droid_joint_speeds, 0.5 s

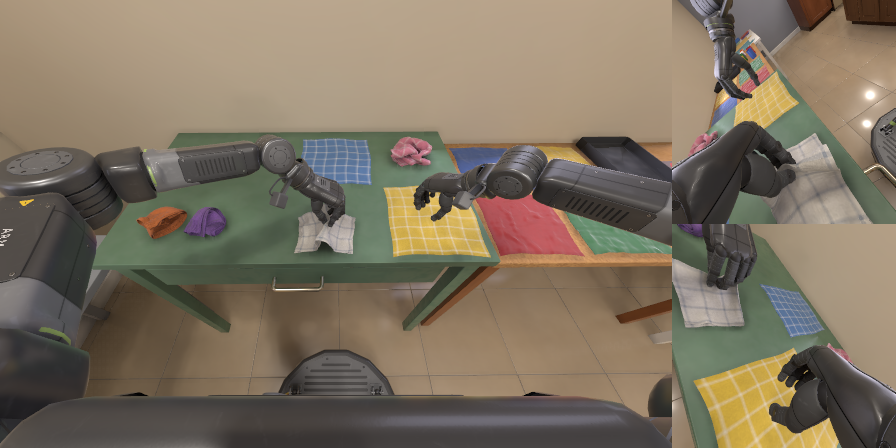R joints 90 66 -100 112 74 -43 18, 466 -238 953, 1 1 -100, 82 57 1, 32, tips 15 24 124, 21 70 125, 4 70 126, -13 71 122, -28 72 109. L joints 86 31 -98 92 108 -49 -39, 450 17 934, 0 0 -100, 1 100 0, 0, tips 15 -37 125, 23 -50 126, 5 -51 126, -13 -47 122, -28 -49 109. Torso joints 332. Base. Head 0 52. Camera 75 -1 1415, 60 0 -80, 0 -100 0

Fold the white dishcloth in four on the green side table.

[0.00, 0.00, 0.00, 0.00, 0.00, 0.00, 0.00, 0.67, 0.000, 0.000, 0.000, 0.000, 0.000, 0.000, 0.000, 0.000, 0.000, 0.000, 0.000, 0.000, 0.000, 0.000, 0.000, 0.05, 0.00, 0.01, 0.02, 0.00, -0.04, 0.06, 1.00, 0.000, 0.000, 0.000, 0.000, 0.000, 0.000, 0.000, 0.000, 0.000, 0.000, 0.000, 0.000, 0.000, 0.000, 0.000, 0.000, 0.000, 0.000, 0.000, 0.00, 0.00]
